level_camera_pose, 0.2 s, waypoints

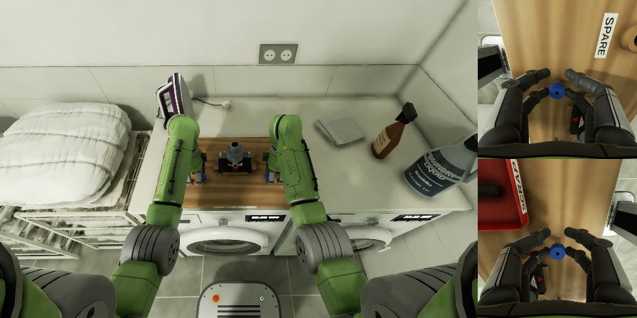R 131 676 405, 0 100 0, 1 0 -100, 20, tips 18 -17 147, 18 18 147, -18 20 147, -18 -20 147. L -156 674 402, 0 100 0, -1 0 100, 21, tips 18 18 146, 18 -19 147, -18 -20 147, -18 20 147. Base. Head 0 54. Camera 742, 0 81 58, 100 0 0
R533669351500600500501500400020t500500500i500500500m500500500r500500500 L461669350500600500499500600021t500500500i500500500m500500500r500500500 B500500500 E500500

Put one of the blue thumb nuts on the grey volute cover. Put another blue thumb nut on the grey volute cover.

R533669351500600500501500400014t500503499i500496498m500496498r500504498 L461669350500600500499500600013t500497500i500505499m500506498r500494498
